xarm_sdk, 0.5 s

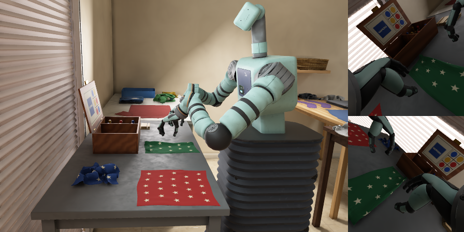R 390 -179 99, -2 20 -98, 96 28 4, 39, tips 12 13 104, 18 66 105, 3 65 105. L 440 -10 101, 0 -19 -98, -97 25 -4, 39, tips 13 -14 105, 18 -65 106, 3 -65 105. Base. Camera 512 1197 478, -7 -97 -24, -100 7 3
right.set_servo_cartesian([390.5, -178.7, 99.4, 177.7, -11.1, 106.5])
right.set_gripper_position(416)
right.move_thumb(12.3, 13.5, 104.3)
right.move_index(18.0, 65.6, 105.2)
right.move_middle(3.1, 65.5, 105.3)
left.set_servo_cartesian([439.6, -9.6, 101.1, -177.4, -10.8, -104.8])
left.set_gripper_position(413)
left.move_thumb(12.7, -13.7, 104.6)
left.move_index(17.9, -65.4, 105.6)
left.move_middle(3.3, -65.4, 105.3)
base.move(0.0, 0.0, 0.0)

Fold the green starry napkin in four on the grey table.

right.set_servo_cartesian([395.4, -180.4, 101.1, 178.0, -12.1, 101.0])
right.set_gripper_position(414)
right.move_thumb(12.5, 13.6, 104.3)
right.move_index(17.9, 65.7, 105.1)
right.move_middle(3.2, 65.5, 105.3)
left.set_servo_cartesian([432.8, 0.9, 102.5, -177.9, -11.9, -99.6])
left.set_gripper_position(417)
left.move_thumb(12.8, -13.4, 104.6)
left.move_index(17.9, -65.9, 105.6)
